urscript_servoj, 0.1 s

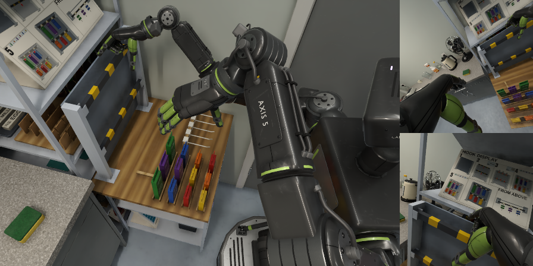R joints 71 30 6 61 40 -79 -2, 682 -419 455, 40 34 -85, 92 -15 37, 68, tips 15 -10 124, 16 104 124, 6 44 81, -10 39 74, -22 37 72. L joints 135 5 -84 78 97 -98 74, 422 -67 583, 0 0 -100, -100 0 0, 96, tips 15 12 123, 21 -106 124, 4 -106 125, -13 -107 122, -28 -104 102. Torso joints 461. Base. Camera 418 304 1044, -2 -59 -80, -100 -2 4
servoj([1.2420, 0.5256, 0.0973, 1.0564, 0.6965, -1.3855, -0.0413]) # right
rq_move(73) # right
set_thumb([0.015, -0.010, 0.124]) # right
set_index([0.016, 0.104, 0.124]) # right
set_middle([0.006, 0.044, 0.081]) # right
set_ring([-0.010, 0.039, 0.074]) # right
set_little([-0.022, 0.037, 0.072]) # right
servoj([2.3595, 0.0792, -1.4653, 1.3615, 1.6862, -1.7133, 1.2981]) # left
rq_move(0) # left
set_thumb([0.015, 0.012, 0.123]) # left
set_index([0.021, -0.106, 0.124]) # left
set_middle([0.004, -0.106, 0.125]) # left
set_ring([-0.013, -0.107, 0.122]) # left
set_little([-0.028, -0.104, 0.102]) # left
set_torso([0.461])
set_base([0.000, 0.000, 0.0000])

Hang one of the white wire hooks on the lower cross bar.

rq_move(65) # right
set_thumb([0.015, -0.012, 0.123]) # right
set_index([0.015, 0.105, 0.124]) # right
set_middle([0.006, 0.043, 0.075]) # right
set_ring([-0.009, 0.039, 0.069]) # right
set_little([-0.021, 0.038, 0.063]) # right
set_base([0.000, 0.000, 0.0001])
